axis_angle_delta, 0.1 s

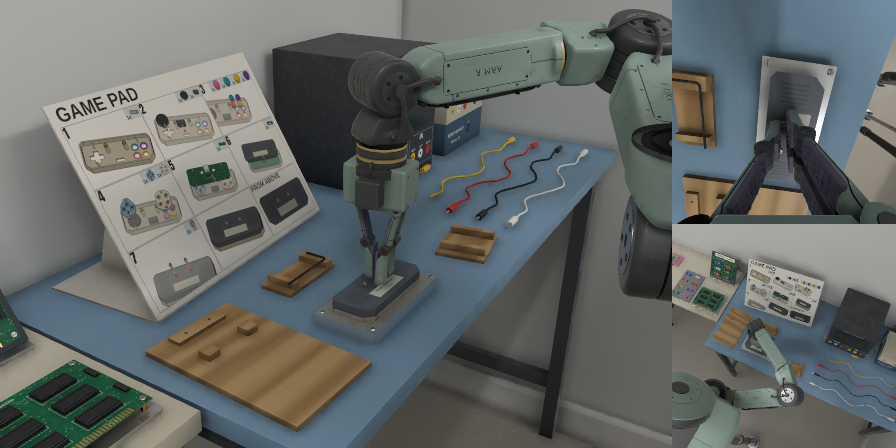R 585 -18 52, 0 0 -100, -99 -17 0, 5. Base. Camera 152 703 487, 52 -75 -41, -82 -57 0

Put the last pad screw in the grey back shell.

position: 0.2 -0.1 0.1; rotation: 0.00 0.00 -1.00 24.1; gripper: 0.0
base: 0.0 0.0 0.0
